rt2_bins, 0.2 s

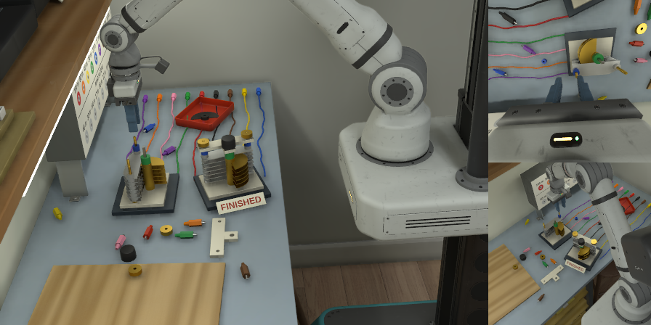R 642 -150 165, 0 0 -100, 3 100 0, 30. Base. Camera 374 1312 924, 1 -85 -52, -100 3 -6

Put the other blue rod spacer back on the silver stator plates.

0 125 102 115 128 128 128 187 128 128 128
